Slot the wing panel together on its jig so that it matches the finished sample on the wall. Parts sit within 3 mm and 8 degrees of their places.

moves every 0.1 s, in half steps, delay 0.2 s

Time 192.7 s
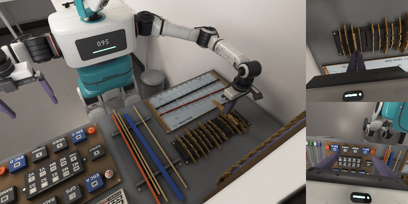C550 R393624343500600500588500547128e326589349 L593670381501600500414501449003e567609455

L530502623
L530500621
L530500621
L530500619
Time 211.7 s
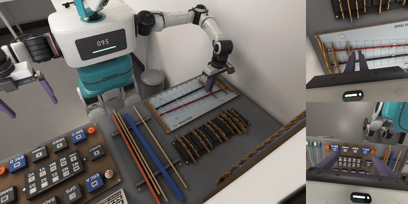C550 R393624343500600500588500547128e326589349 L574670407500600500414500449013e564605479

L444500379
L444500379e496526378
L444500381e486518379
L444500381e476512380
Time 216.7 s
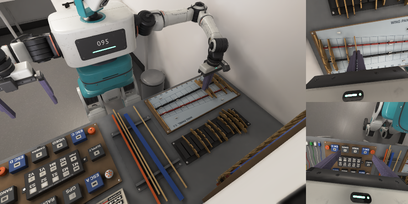C550 R393624343500600500588500547128e326589349 L573672418500600499414500449003e559598492

hold
L500500500
hold
hold
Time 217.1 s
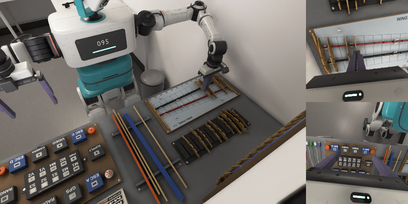C550 R393624343500600500588500547128e326589349 L574675418500600499414500449003e559598492

L500504500
L500508500
L498510500
L500510500
L500512500
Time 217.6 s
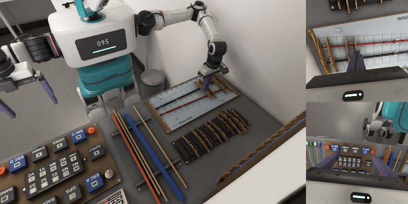C550 R393624343500600500588500547128e326589349 L573676418500600499414500449003e559598492

L500512500
hold
hold
L500504500500500500510
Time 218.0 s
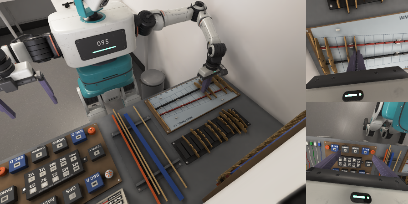C550 R393624343500600500588500547128e326589349 L573678418500600499414500449003e559598491

hold
hold
hold
L500496498
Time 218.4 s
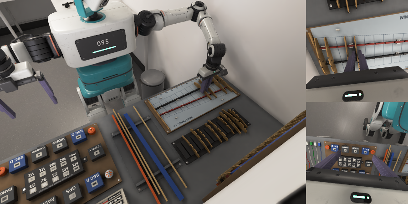C550 R393624343500600500588500547128e326589349 L573678418500600500414500449013e559598491

L505480491
L511466477
L523464451
L537472422
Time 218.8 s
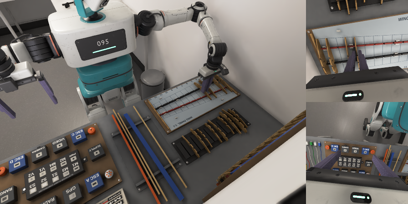C550 R393624343500600500588500547128e326589349 L575674416500600499414500449013e560599490

L548484400
L552496386e523542376
L555500380
L557500381
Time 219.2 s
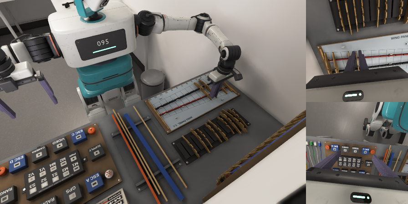C550 R393624343500600500588500547128e326589349 L584671396499600500414499449013e566609468

L554502388
L548506398
L537512424
L525516453
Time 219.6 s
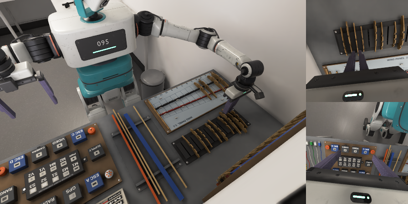C550 R393624343500600500588500547128e326589349 L594671374499600500414499449013e565612446

L515512480
hold
hold
hold
